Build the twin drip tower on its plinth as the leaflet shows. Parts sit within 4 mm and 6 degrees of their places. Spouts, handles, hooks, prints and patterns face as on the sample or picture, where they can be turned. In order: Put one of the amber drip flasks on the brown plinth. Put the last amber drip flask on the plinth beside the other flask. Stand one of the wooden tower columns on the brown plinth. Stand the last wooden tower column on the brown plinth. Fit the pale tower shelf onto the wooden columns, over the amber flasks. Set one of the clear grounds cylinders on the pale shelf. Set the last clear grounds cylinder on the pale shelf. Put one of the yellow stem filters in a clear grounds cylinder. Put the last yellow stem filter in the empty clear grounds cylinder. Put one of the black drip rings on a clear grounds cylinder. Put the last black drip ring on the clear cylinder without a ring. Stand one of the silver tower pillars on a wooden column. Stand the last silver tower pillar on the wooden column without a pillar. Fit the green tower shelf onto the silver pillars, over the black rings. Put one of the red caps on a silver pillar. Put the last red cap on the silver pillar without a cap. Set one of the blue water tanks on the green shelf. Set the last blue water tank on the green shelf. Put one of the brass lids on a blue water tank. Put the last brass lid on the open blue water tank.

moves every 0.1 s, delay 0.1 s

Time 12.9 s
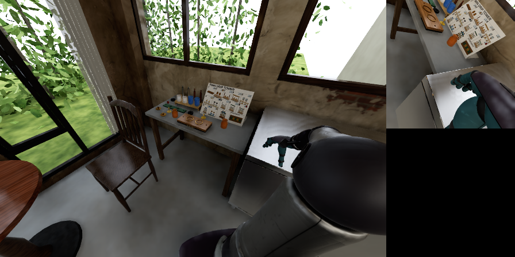C537 R596623351500600500486500599096t515488623i521606624m504606625r487607622l472604602e544537269

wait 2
Ri501500500r500489501l500498501
R500500499i502500500m501500500r500458494l502476507
Rm502500500r502436467l506446496
Rm502500500r503447447l507438468
Ri501500500r502475452l504460454
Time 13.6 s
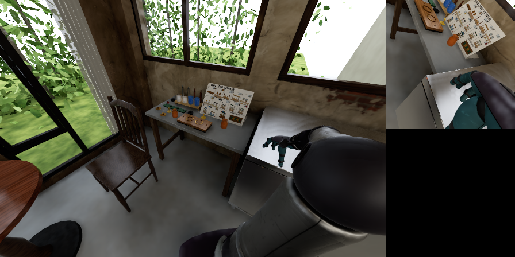C537 R596623351500600500486500599096t515488623i523605624m505606625r488552605l475565607e544537269

Rl502486464
Rr500500493
Rr500500498l501500497
R500497500l501500498
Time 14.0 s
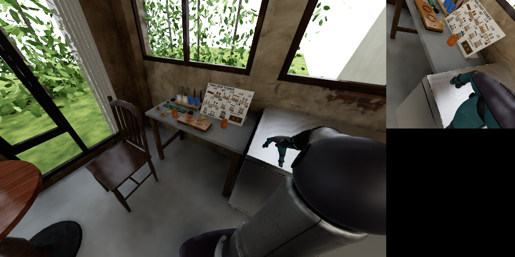C537 R596623351500600500486500599096t515488623i524605624m506606625r490540567l478538564e544537268

R500491500r500500499l501500498e500491500
R500482500e500482500
R500473499l500500498e499475500
R500467499e498473499
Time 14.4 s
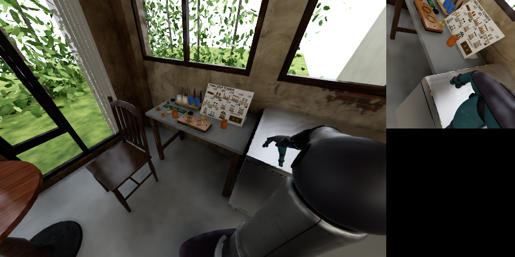C537 R596622351500600500486500599096t515488623i524605624m506606625r490540566l479538562e544536268

R500468499e499473499
R500471499l500501499e500473499
R500473500e500473500
R500473500e500473500
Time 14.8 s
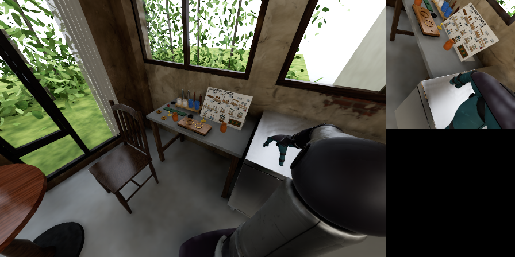C537 R596621351500600500486500599096t515488623i524605624m506606625r490540566l479539560e543536268

R499475500e501473501
R500481499e502475501
hold
R500496499
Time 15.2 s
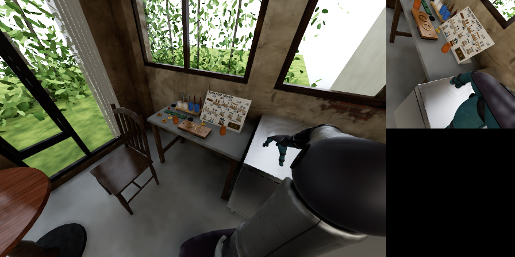C537 R596622351500600500486500599096t515488623i524605624m506606625r490540566l478539560e544536268

hold
hold
hold
B504502500
B511504500
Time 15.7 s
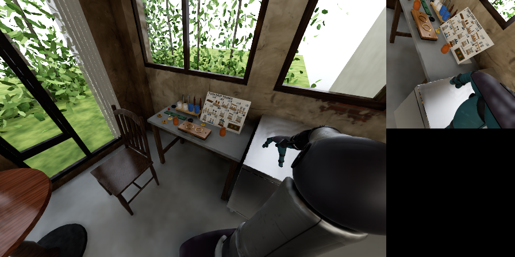C537 R596623351500600500486500599096t515488623i524605624m506606625r490540566l478539560e544537269

B518507500
B524510501
B529513501
B535515501
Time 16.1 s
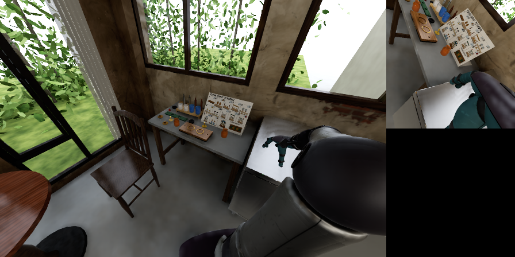C537 R596623351500600500486500599096t515488623i524605624m506606625r490540566l478539560e543537270

B541517501
B546519501
B550520501
B553522501
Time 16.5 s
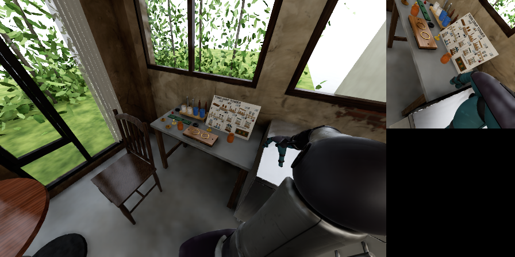C537 R596623351500600500486500599096t515488623i524605624m506606625r490540566l478539560e544537269

B557524501
B560525501
B563526501
B564527502
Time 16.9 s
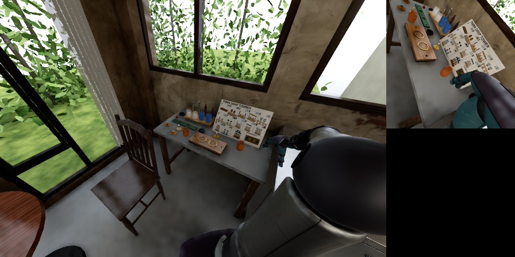C537 R596623351500600500486500599096t515488623i524605624m506606625r490540566l478539560e542537272

B565527502
B565527502
B565527501
B565527501
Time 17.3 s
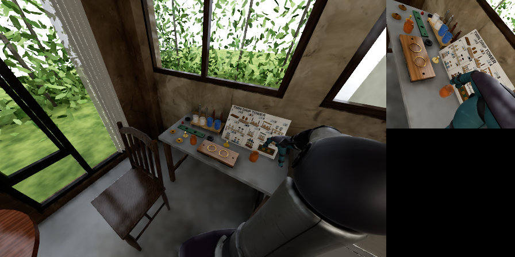C537 R596623351500600500486500599096t515488623i524605624m506606625r490540566l478539560e542537272

B563526501
B561525502
B558524502
B555523501
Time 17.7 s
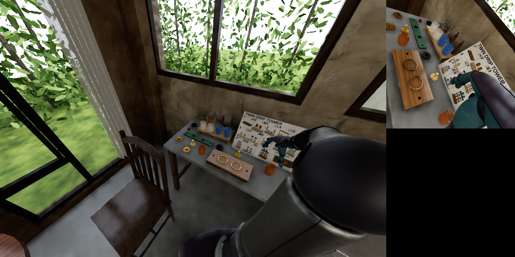C537 R596623351500600500486500599096t515488623i524605624m506606625r490540566l478539560e542537271

B550521501
B546519501
B541517501
B536515500
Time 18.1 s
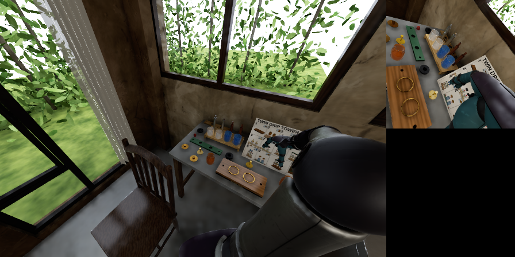C537 R596623351500600500486500599096t515488623i524605624m506606625r490540566l478539560e543537270

B531513500
B525510501
B519508501
B512505500
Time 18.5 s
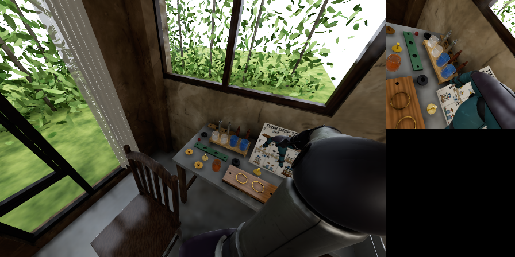C537 R596623351500600500486500599096t515488623i524605624m506606625r490540566l478539560e544537269

B506502500
hold
hold
hold
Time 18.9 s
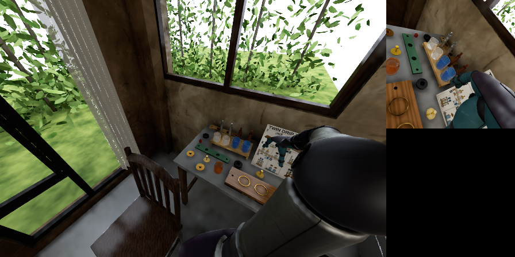C537 R596623351500600500486500599096t515488623i524605624m506606625r490540566l478539560e544537268

hold
R509499496500504500500t500508501i500492501m500492500
R521500491500508500500t500510501m500490500
R537508485500514500500t500508501i500493501m500495500
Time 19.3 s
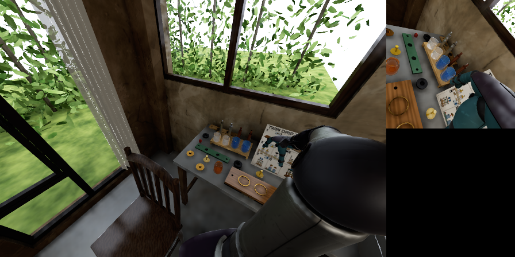C537 R597622350500600500488500599095t515492624i524601625m506602625r490540566l478539560e544537268

R548518481500518500500t500502500i500499500
R556527479500521500500t500507501i500496500m500497500r500500499l500500499
R559533477500523500500t500501500i500499500m500497500
R560536477500523499500
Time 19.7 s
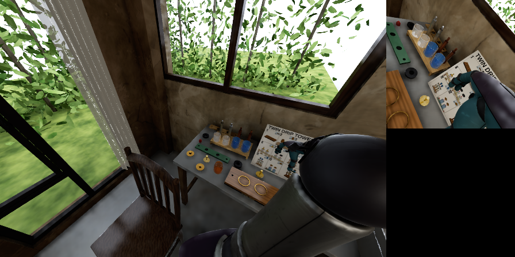C537 R613629345499600500509500600082t515499625i524595626m506598625r490540566l478539560e551538271

R559537477500523499500l501500500
R559538477500522499500t500498500r500500501
R558539477500522499500
R555540478500521499500
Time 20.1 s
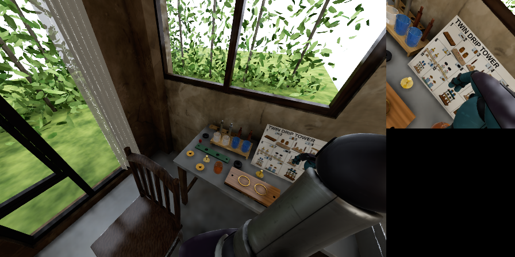C537 R633641337499600500534500594084t515498624i524596626m506596625r490540566l479539559e563542275

R550539480500520499500
R538535485500515499500
R526529489500511499500
R513518494
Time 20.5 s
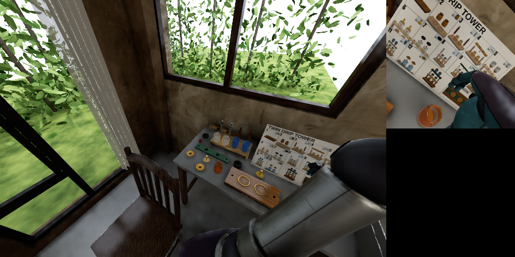C537 R648654331500600500553500585084t515497625i524596626m506596625r490540566l479539559e574548278

R505509497
hold
R500500499500500500500
hold
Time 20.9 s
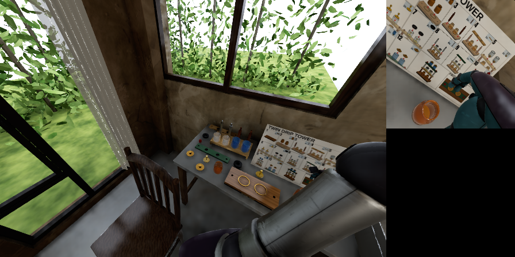C537 R651658330500600500556500583084t515497625i524596626m506596625r490540566l479539559e576549278

hold
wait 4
R499498499
hold
hold
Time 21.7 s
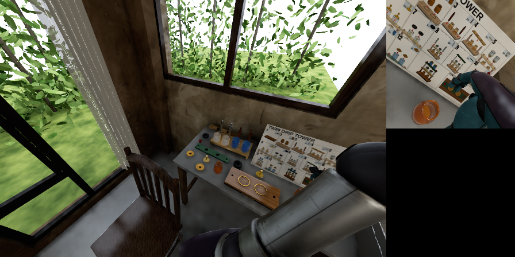C537 R651657330500600500556500583084t515497625i524596626m506596625r490540566l479539559e576549278

hold
R498510502t500504500i500496500m500495500
R497521504
R497535505t500504500i500496500m500495500
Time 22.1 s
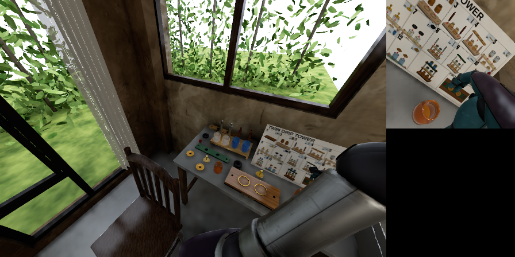C537 R651660330500600500556500583078t515500625i524593626m506593625r490540566l479539559e578550279

R497543505t500504500i500496500m500495500
R498547503t500504500i500496500
R498544501i500499500m500498500
R499535500t501517500i500492500m500492499r500501498l500500498
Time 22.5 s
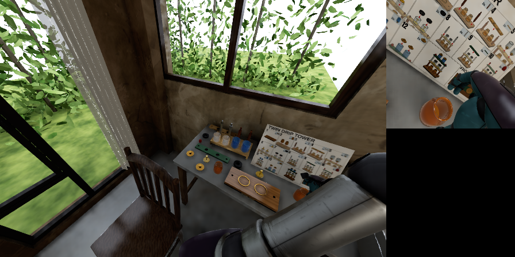C537 R650675332500600500556500583069t515504625i524589626m506588625r490540566l479539559e588557277

R499524500t500505500i500497500m500497500r500501499l500499500
R499513500t501516499i500491500m500492499r500501498l500500498
Rt499492500i500503500m500505501r500500501l500500501
Rt499491500
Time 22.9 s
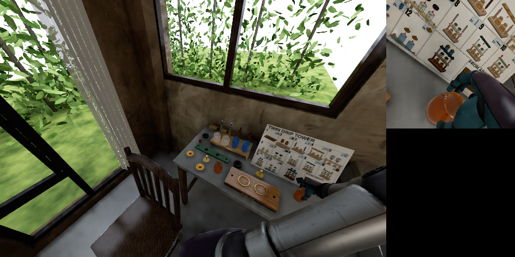C537 R650681332500600500556500583053t516515625i524583626m506583625r490541565l479539558e593561274

Rt499487500i500505500
Rt500495500m500502500
hold
Rt500510500i500489500m500488500
hold
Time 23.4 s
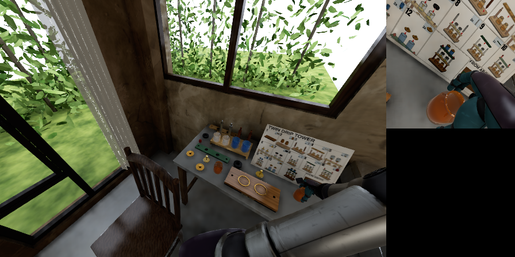C537 R650681332500600500556500583069t515504625i524588626m506588626r490540566l479539559e593561274

Rt500509500i500489500m500488500
Rt500509499m500502499
Rt500501500i500499500m500498499
Rt501508499i500496499m500494498r500500498l500500499
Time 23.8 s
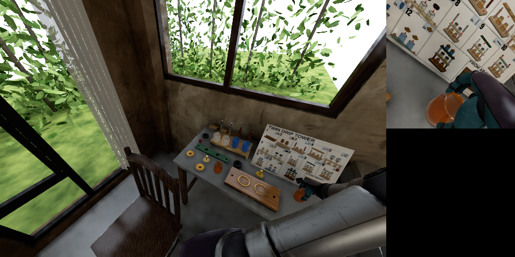C537 R650681332500600500556500583052t515511625i524578626m506578626r490540566l479539559e593561274

Rt502513498i499492498m500489497r500500497l501500497
Rt501516498i499491499m500490498
R499494499t501518498i499491499m500490498r500500497
R497485500i499491499r500500497l501501498
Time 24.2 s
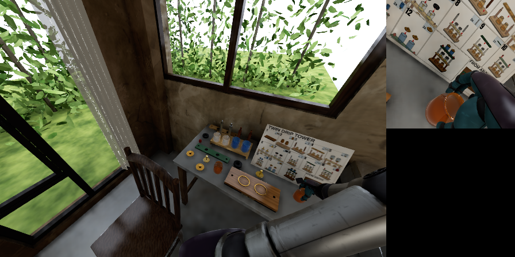C537 R650681332500600500556500583050t515512624i524576625m506577625r490540563l479539557e593561274

R489475501500497500500m500490498l501501498
R475469504500493500500t501519497r500500497l500500498
R461469505500489500500l500500498
R448473507500485500500
